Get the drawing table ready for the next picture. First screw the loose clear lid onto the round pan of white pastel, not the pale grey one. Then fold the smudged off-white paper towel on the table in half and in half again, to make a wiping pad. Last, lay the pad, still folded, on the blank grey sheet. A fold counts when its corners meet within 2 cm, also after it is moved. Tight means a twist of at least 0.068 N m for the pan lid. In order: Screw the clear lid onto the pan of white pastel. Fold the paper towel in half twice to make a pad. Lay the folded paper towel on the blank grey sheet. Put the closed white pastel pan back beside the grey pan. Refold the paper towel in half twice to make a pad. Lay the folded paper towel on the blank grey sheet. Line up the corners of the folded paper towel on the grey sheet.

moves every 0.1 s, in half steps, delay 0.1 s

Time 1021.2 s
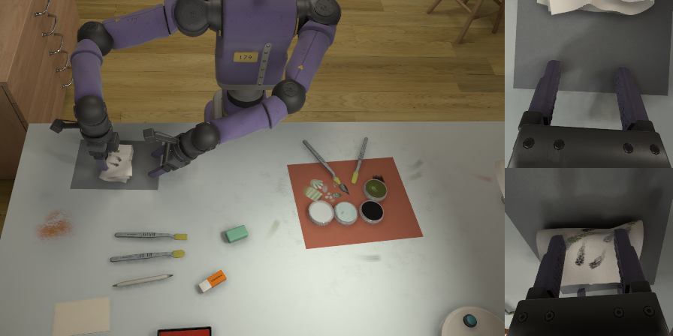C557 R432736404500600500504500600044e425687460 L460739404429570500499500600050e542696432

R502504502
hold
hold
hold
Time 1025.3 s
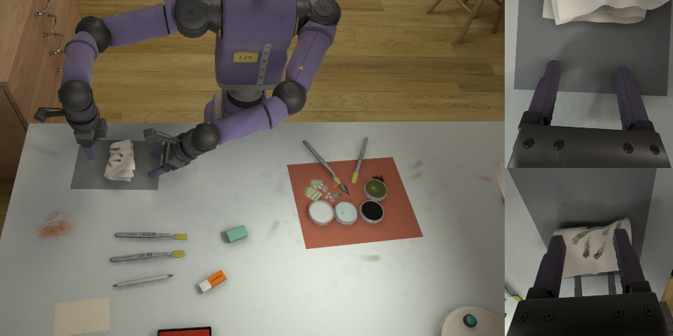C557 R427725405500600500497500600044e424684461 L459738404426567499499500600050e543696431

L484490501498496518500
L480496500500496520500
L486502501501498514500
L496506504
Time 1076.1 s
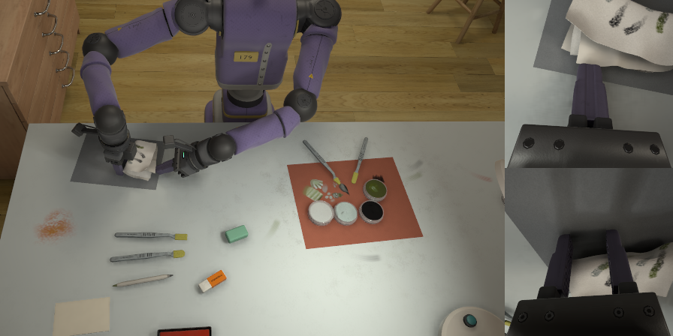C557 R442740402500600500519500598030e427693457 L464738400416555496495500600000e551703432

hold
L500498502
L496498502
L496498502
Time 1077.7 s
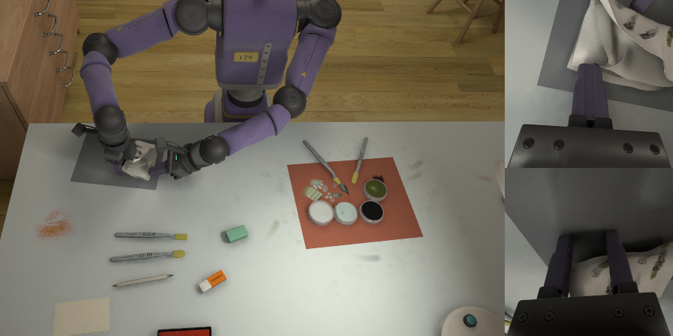C557 R442740402500600500519500598030e427693457 L459738398416555496495500600000e544702433

hold
L503496506
L507494507
L512494505
L516494505500500498500
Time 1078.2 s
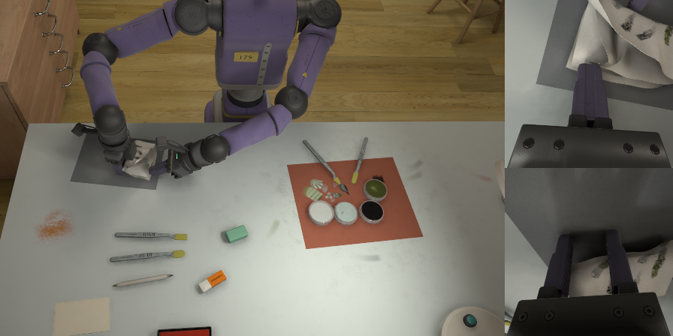C557 R442740402500600500519500598030e427693457 L460738399416555496495500600000e546702433

L519494508
L519496508500500498500
L519496510500500496510
L517496510500502496508
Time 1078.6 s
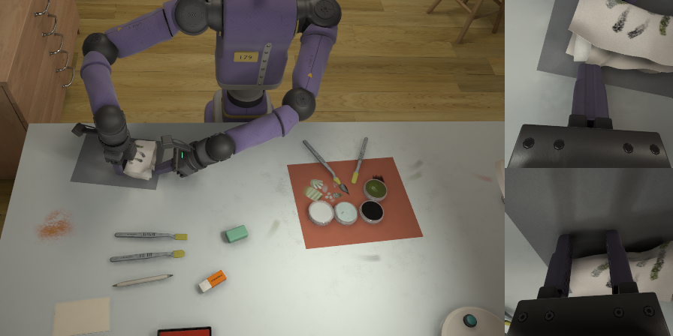C557 R442740402500600500519500598030e427693457 L464737399417556496495500600000e550702431

L513496509500502496519
L509494511500504498500
L507494511498506498527
L505496512498508496500
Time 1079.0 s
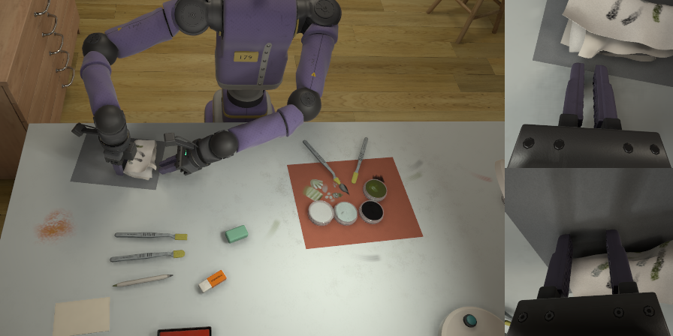C557 R442740402500600500519500598030e427693457 L466737401419559498498500600023e553700430

L505496512500508496522
L505494512500508496500
L505496510500506496505
L503496508500504498500
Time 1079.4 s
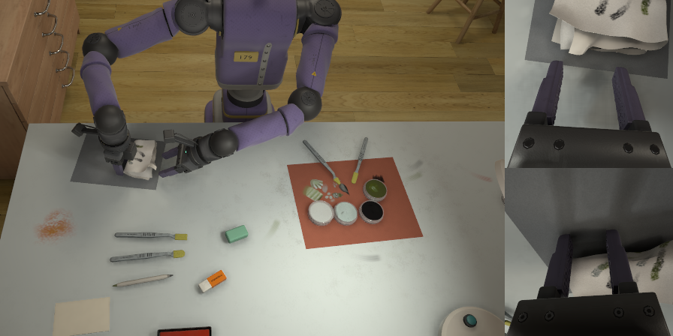C557 R442740402500600500519500598030e427693457 L467736403421561503504500600050e553699430

L503498508500504500500
L503498506
hold
hold
R500500502500500500503 L500490504500502500500
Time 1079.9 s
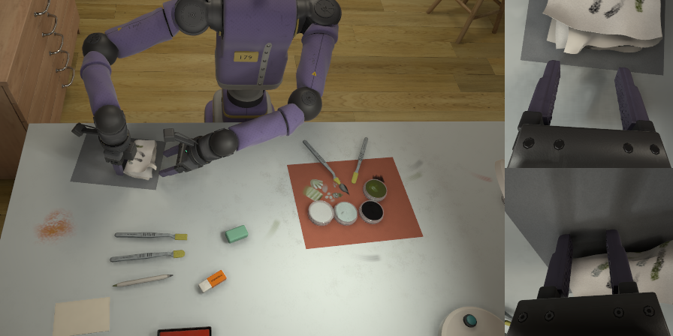C557 R442740402500600500519500598030e427693457 L467736404421561504505500600050e553699430

R498496504500500500503 L498480504500504502496
R497488510498500496503 L496470506499506506500
R497476516499498492505 L491460507499508508500
R498470522497496488500 L483462511501510508500
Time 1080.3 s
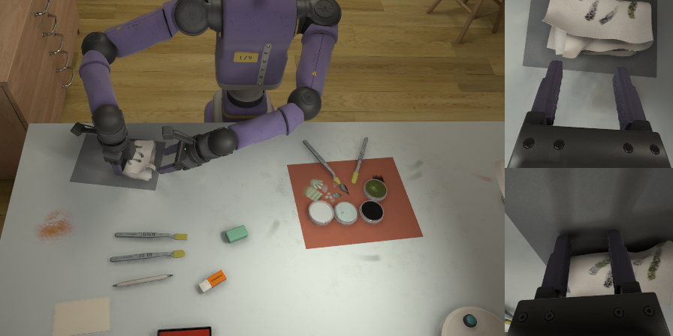C557 R441738403502600499519500598038e426690459 L466731404420559507509500600046e552698429

R500468524497496484500 L475472512501508506500
R498474520497498486500 L471488514499506506500
R499484514499498492500 L473500512499504506500
R501490508498498496500 L487510509
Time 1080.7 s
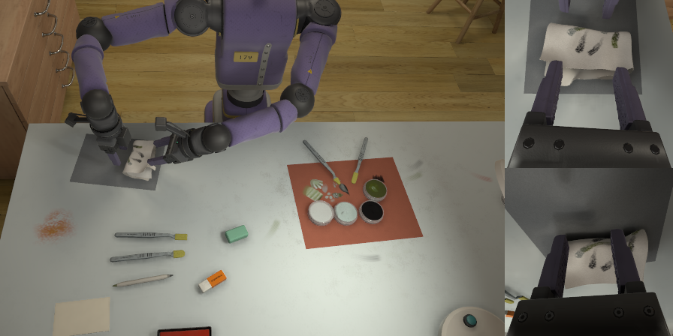C557 R440733407513599498516500599038e423685464 L459727406418555512515500599046e545697431

L499516506
L506520503500500500500
L508522503
L508520505
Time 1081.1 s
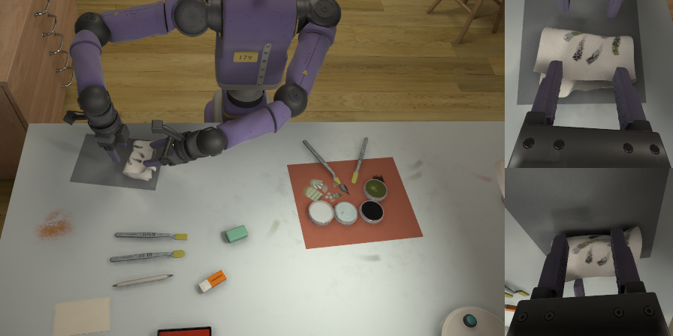C557 R440732407514599497516501599038e423684464 L458731406417554513515500599046e544700432

L508518505
L508518503
L506516503
L506510504
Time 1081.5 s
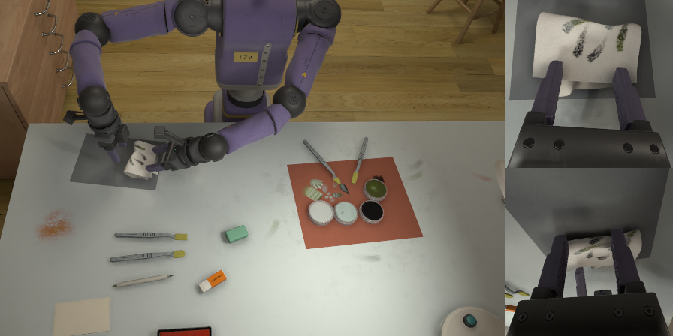C557 R440732407514599497516500599038e423684464 L459736406417554513515500599046e543702434

L506506504
hold
hold
hold
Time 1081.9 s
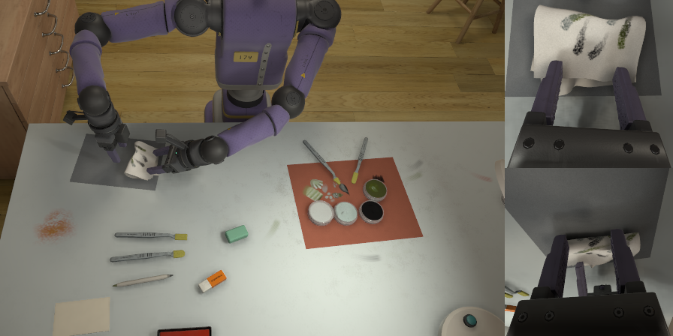C557 R440732407514599497516500599038e423684464 L460738406417554513515500599046e543703434

L502496504
L500494504
L498494504
R507498507 L496496506
R515498511500498498500 L496496506
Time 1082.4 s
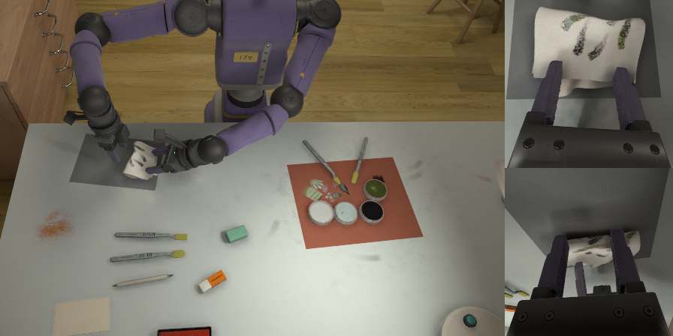C557 R441732408514599497516500599038e423684465 L458737406417555513515500599046e542702434

R523496518 L497496506
R528494521500496496500 L500496504
R528498521
R523502516498498496500
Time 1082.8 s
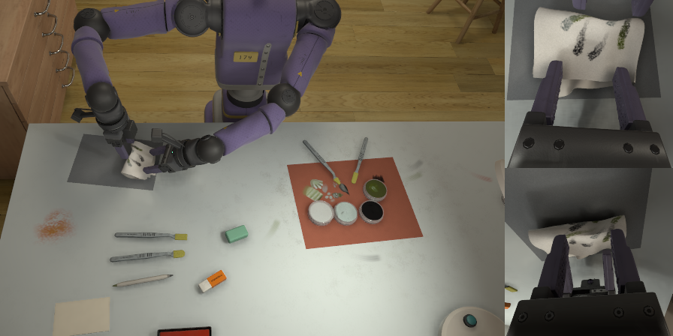C557 R446732411516599498513500599038e423682466 L457737405417555513515500599046e540702434

R513506511 L503498506
R503510506
R502514502
R502514502
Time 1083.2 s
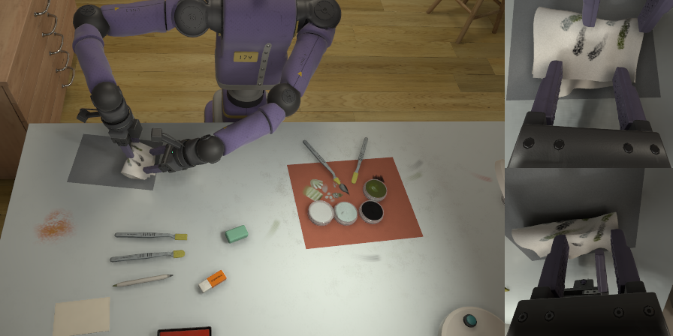C557 R448734412518598497513500599038e423681467 L457737406417555513515500599046e540702434

R502512504
R502514504
R500514504
R500512504
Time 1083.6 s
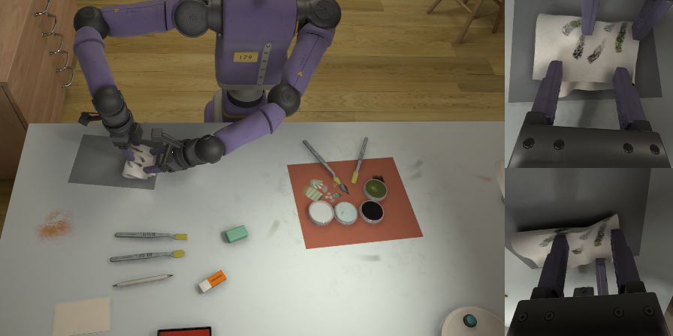C557 R448737412518598497513500599038e423682467 L457737406417555513515500599046e541702434

R502510502
R502508502
hold
hold
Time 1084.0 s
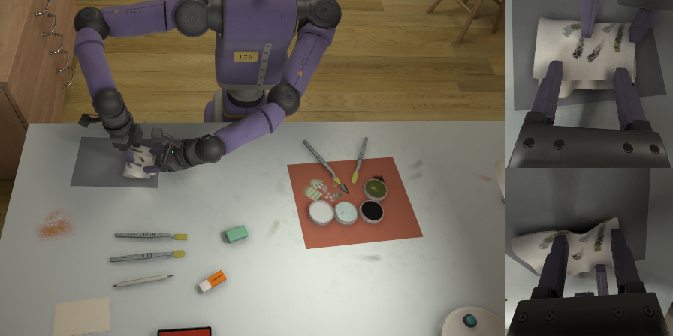C557 R447739412518598497513500599038e423682467 L457737406417555513515500599046e540702435

hold
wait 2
R504496502 L504500504
R504492502 L504502504
R502484504500498502500
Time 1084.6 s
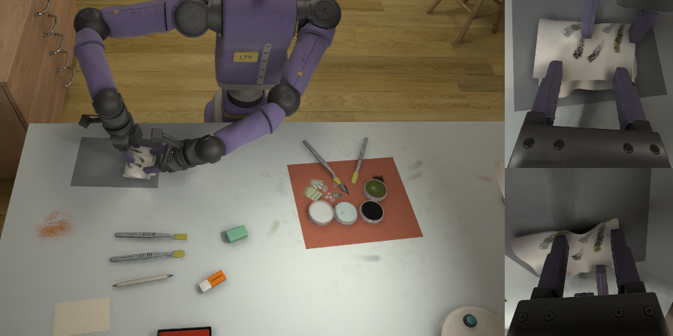C557 R447739412517598498513500599038e423682467 L457737406417555513515500599046e540702435

R500478504500496502500
R498482502500492502500
R494486497499488506500
R492494497501486506500
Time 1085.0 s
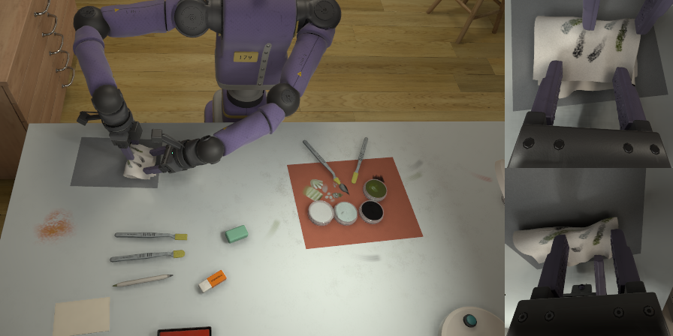C557 R447735412516599498508500600038e423682466 L457738406417555513515500599046e540702435

R494502499501488506500
R496508502500492504500
R500512502
R502514502
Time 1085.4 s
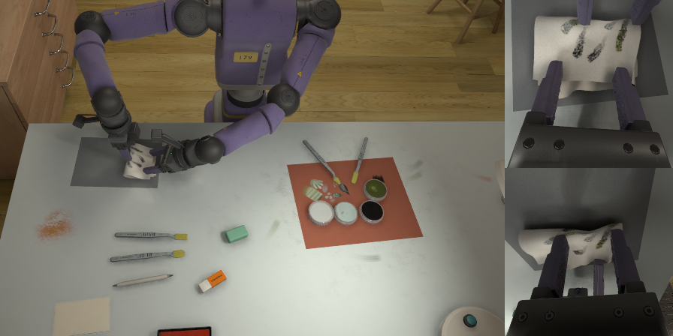C557 R445736411512599500500500600038e423684465 L457738406417555513515500599046e540702435

R502514504 L504498504
R502510504
R502506502
hold
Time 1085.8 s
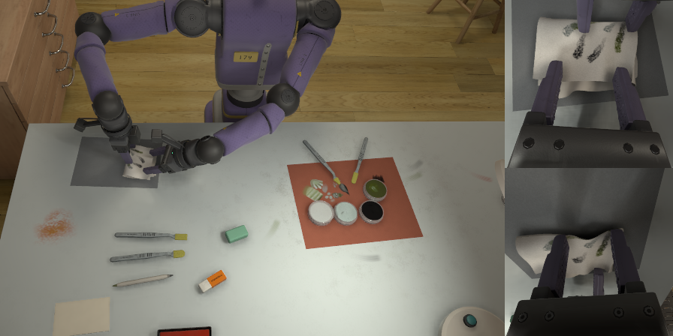C557 R445739411512599500500500600038e423685465 L457738406417555513515500599046e540702435

hold
R502494502
R502488502
R502484500500502500500
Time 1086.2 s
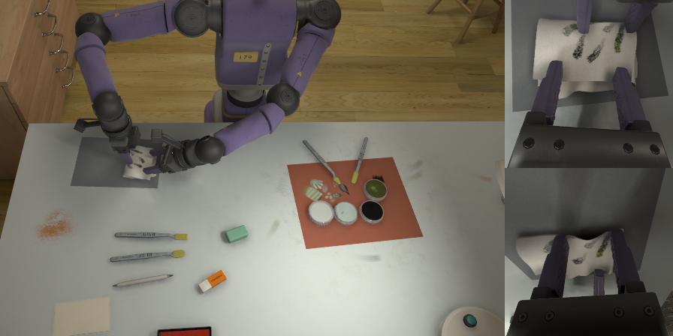C557 R445739411512599500500500600038e423684465 L457738406417555513515500599046e540702435

R503480494500504500500
R503484488500506500500
R503492484500508500500
R503502488500508502500
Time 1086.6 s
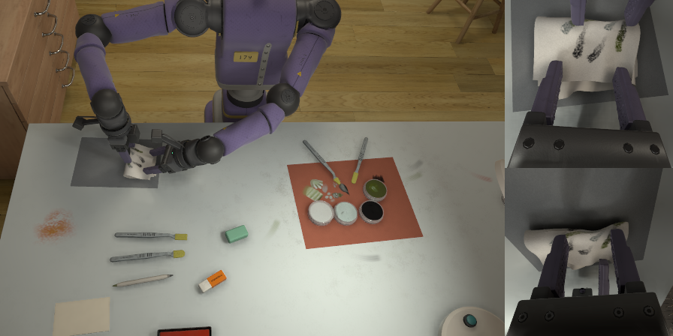C557 R446735409513599500504500600038e424687463 L457738406417555513515500599046e540702435

R503510494
R502514498498502500500
R502514502
R500510504
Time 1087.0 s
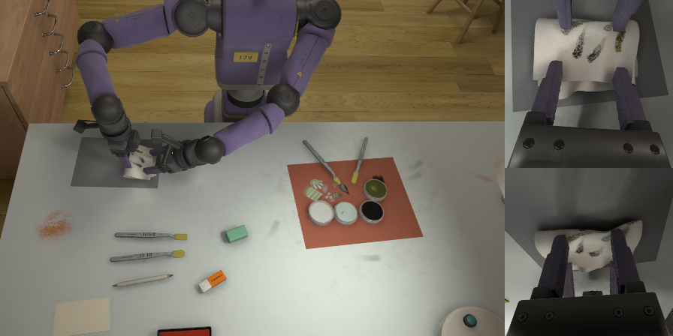C557 R446738407512599499507500600038e424688462 L457738406417555513515500599046e540702435

R502506502
R502504502
R502500502
R502496502
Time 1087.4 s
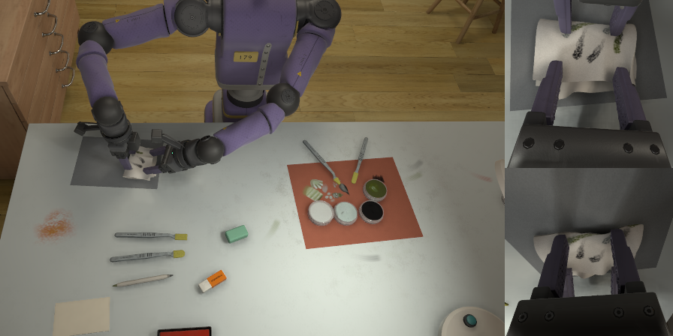C557 R446739407512599499507500600038e424689462 L457738406417555513515500599046e540702435

R502490502
R502482500
R500478496
R501484490500502500500
